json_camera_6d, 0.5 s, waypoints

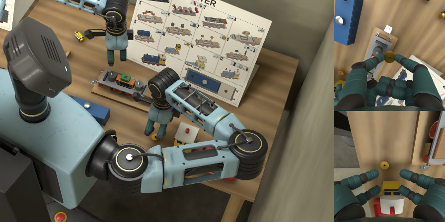R -18 47 1632, -5 54 84, 36 -78 52, 36, tips 19 -26 110, 19 26 111, -19 25 110, -19 -25 110. L -153 -164 1687, -6 54 84, -7 -84 53, 18, tips 18 18 132, 19 -17 133, -19 19 81, -19 -12 105. Base. Camera 1459, 6 -54 -84
{"right": {"position": [-0.018, 0.047, 1.632], "rotation": [-0.931, -0.331, 0.150, 0.360, -0.776, 0.518], "gripper": 0.036, "thumb": [0.019, -0.026, 0.110], "index": [0.019, 0.026, 0.111], "middle": [-0.019, 0.025, 0.110], "ring": [-0.019, -0.025, 0.110]}, "left": {"position": [-0.153, -0.164, 1.687], "rotation": [-0.996, 0.027, -0.088, -0.070, -0.842, 0.534], "gripper": 0.018, "thumb": [0.018, 0.018, 0.132], "index": [0.019, -0.017, 0.133], "middle": [-0.019, 0.019, 0.081], "ring": [-0.019, -0.012, 0.105]}, "base": [0.000, 0.000, 0.000]}

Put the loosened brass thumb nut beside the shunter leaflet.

{"right": {"position": [-0.045, -0.062, 1.629], "rotation": [-0.935, -0.322, 0.146, 0.349, -0.780, 0.520], "gripper": 0.036, "thumb": [0.019, -0.026, 0.110], "index": [0.019, 0.026, 0.111], "middle": [-0.019, 0.025, 0.110], "ring": [-0.019, -0.026, 0.110]}, "left": {"position": [-0.168, -0.180, 1.709], "rotation": [-0.502, -0.744, 0.440, 0.863, -0.397, 0.313], "gripper": 0.005, "thumb": [0.018, 0.008, 0.129], "index": [0.019, 0.001, 0.126], "middle": [-0.019, 0.021, 0.085], "ring": [-0.019, -0.021, 0.092]}, "base": [0.000, 0.000, 0.000]}
